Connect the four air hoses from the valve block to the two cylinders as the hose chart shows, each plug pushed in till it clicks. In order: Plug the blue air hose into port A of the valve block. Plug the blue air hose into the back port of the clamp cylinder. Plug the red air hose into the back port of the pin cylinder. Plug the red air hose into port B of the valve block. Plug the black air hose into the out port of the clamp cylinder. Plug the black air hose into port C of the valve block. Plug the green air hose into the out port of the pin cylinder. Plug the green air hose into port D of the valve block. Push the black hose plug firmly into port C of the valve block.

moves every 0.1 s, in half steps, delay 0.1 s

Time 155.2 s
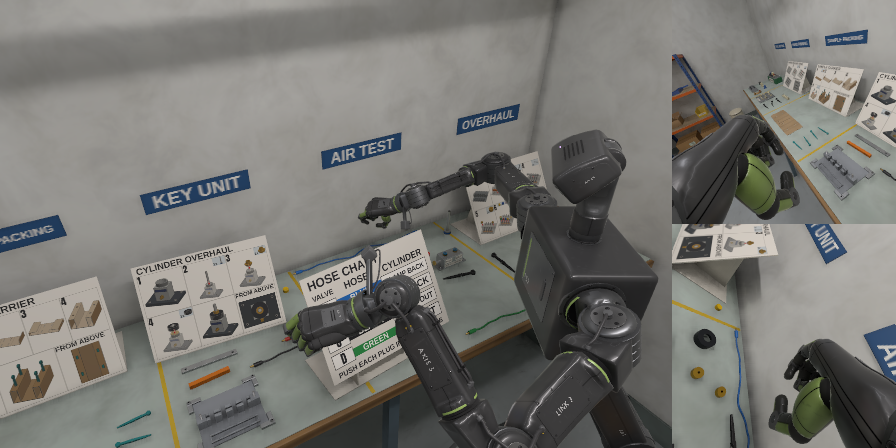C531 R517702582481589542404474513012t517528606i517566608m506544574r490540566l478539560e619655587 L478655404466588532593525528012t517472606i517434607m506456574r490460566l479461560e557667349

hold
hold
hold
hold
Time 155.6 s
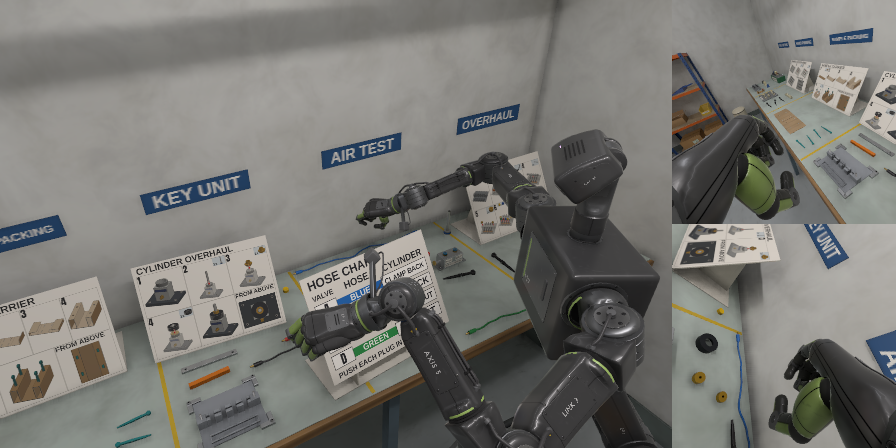C531 R517702581481589542404474512012t517528606i517566608m506544574r490540566l478539560e619655587 L478655403466588532592525529012t517472606i517434607m506456574r490460566l479461560e558667349

hold
hold
R515506512501504497500 L502504495493502498500
R528518530502508495500 L500512489486506497500
R541530549502512493500 L497520486479508495500
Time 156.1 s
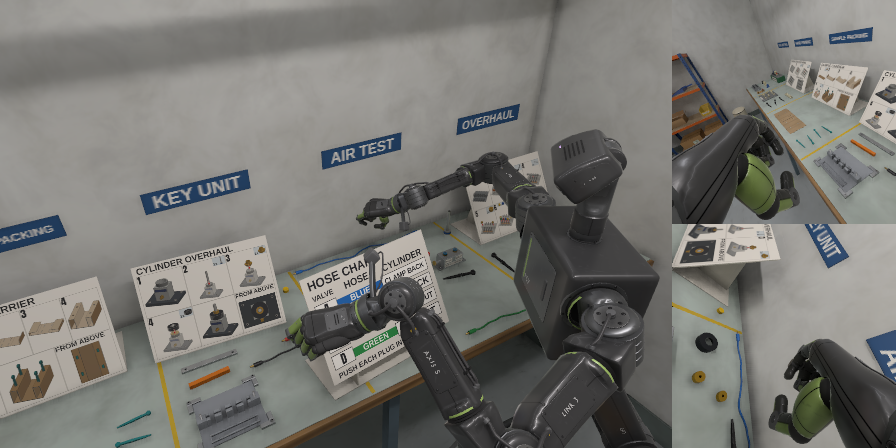C531 R518703582482589543404474513012t517528606i517566608m506544574r490540566l478539560e620655587 L478656403467589530593525528012t517472606i517434607m506456574r490460566l479461560e557667349

R552540562504516492500 L496526484474510492500
R563548575505520490500 L498532484469512492500
R569552584504522488500 L498536482464514490500
R572556587503524486500 L499538479462514488500
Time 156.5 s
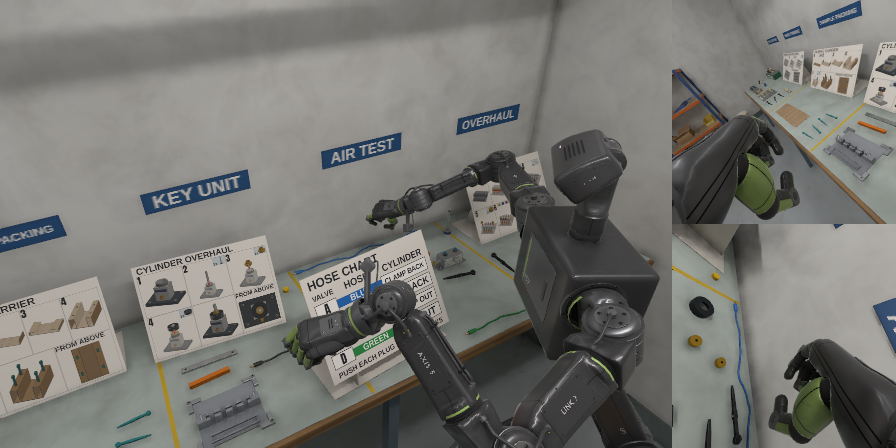C531 R531713598495588547405481525012t517528606i517566608m506544574r490540566l478539560e629653587 L477663399474596512596524514012t517472606i517434607m506456574r490460566l479461560e557665350

R573556589504524488500 L499536479462512488500
R573556589504524488500 L499536481462512488500
R573556589504524488500 L499538481460514489500
R573556589506524487500 L501538480460514489500
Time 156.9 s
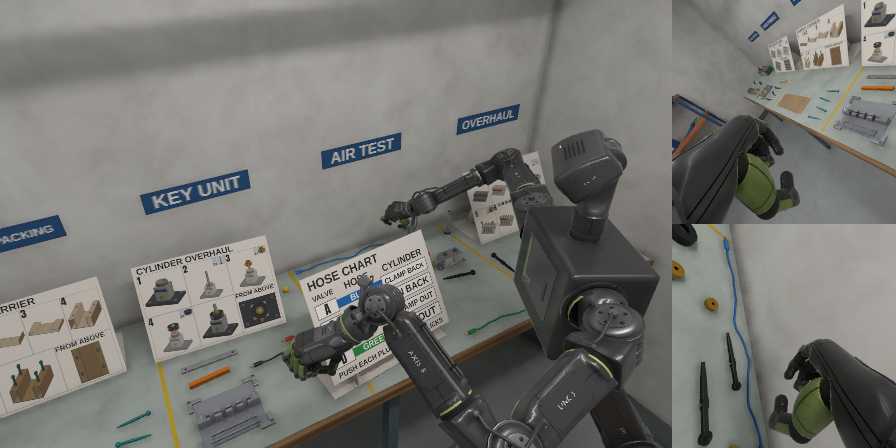C531 R545724615510587548409488540012t517528606i517566608m506544574r490540566l478539560e632652587 L477670395482598489598518501012t517472606i517434607m506456574r490460566l479461560e556664351

R573554589506524487500 L504536482461512486500
R569554585503522486500 L506534483461510486500
R569552584504522488500 L505534485464510488500
R561546574505520490500 L506530487466508489500
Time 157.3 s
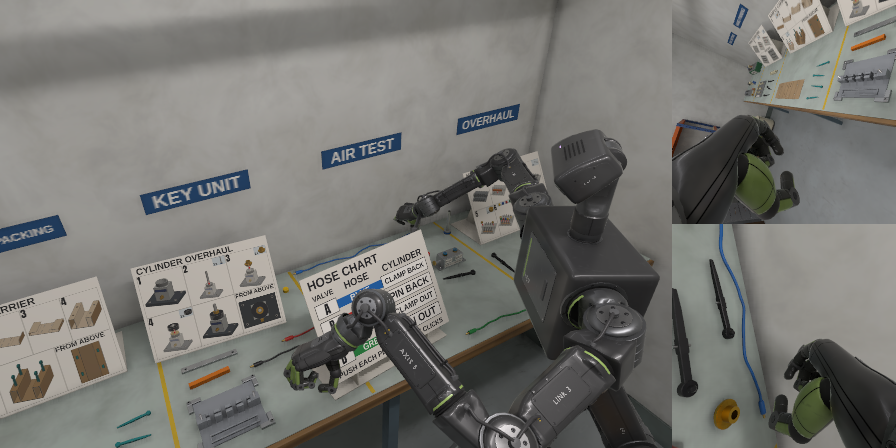C531 R560737634527584548416496555012t517528606i517566608m506544574r490540566l478539560e630653587 L477678390489592462599506488012t517472606i517434607m506456574r490460566l479461560e554663352

R550536561503516490500 L506522487471506491500
R535526543504510492500 L507516489480506492500
R525516527503508497500 L505510492487504494500
R515506512502504499500 L504504494
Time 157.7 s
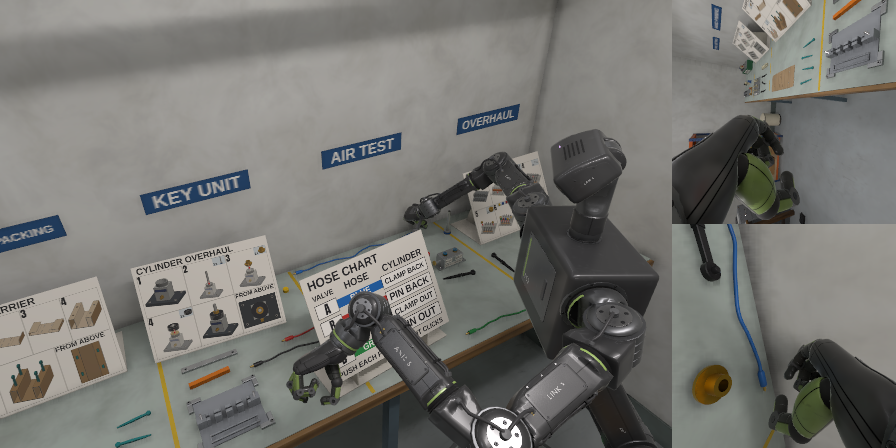C531 R572746649539580546424500565012t517528606i517566608m506544574r490540566l478539560e625657587 L478684387494582443598495482012t517472606i517434607m506456574r490460566l479461560e553663354

L503500497
L502498499500500500500
L502498499
hold
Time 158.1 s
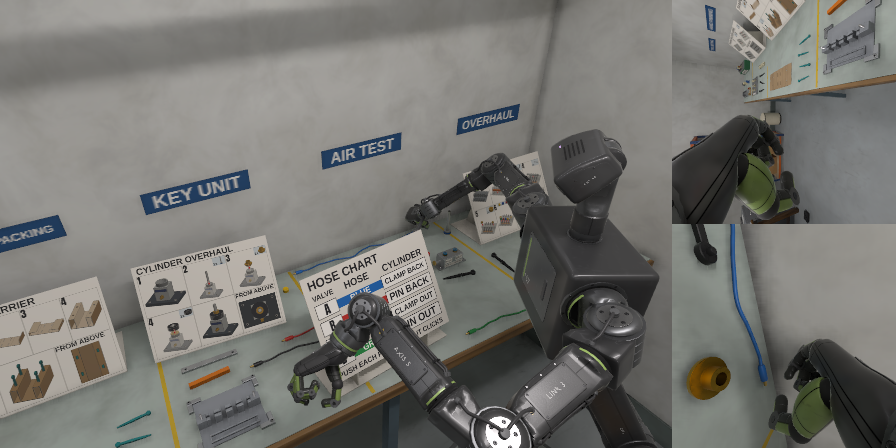C531 R573747650539580545425500566012t517528606i517566608m506544574r490540566l478539560e625657587 L479684387494581442598494482012t517472606i517434607m506456574r490460566l479461560e553663355

hold
hold
R499496498
hold
hold
